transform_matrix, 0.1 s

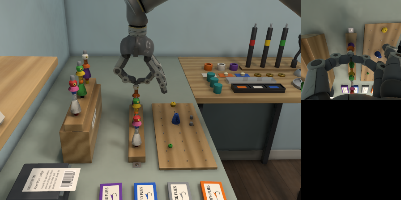R 691 -54 123, 2 0 -100, -96 -27 -2, 3, tips 0 -14 153, 30 98 175, 0 13 155, -30 98 175. Camera 370 827 538, 26 -85 -45, -95 -30 2
matrix: 0.272 -0.962 0.020 0.691 -0.962 -0.272 0.000 -0.054 0.006 -0.020 -1.000 0.123; gripper: 0.003; thumb: 0.000 -0.014 0.153; index: 0.030 0.098 0.175; middle: 0.000 0.013 0.155; ring: -0.030 0.098 0.175

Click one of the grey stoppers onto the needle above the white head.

matrix: 0.271 -0.962 0.001 0.690 -0.962 -0.271 0.003 -0.052 -0.002 -0.002 -1.000 0.099; gripper: 0.000; thumb: 0.000 -0.012 0.156; index: 0.030 0.108 0.169; middle: 0.000 0.003 0.156; ring: -0.030 0.108 0.169
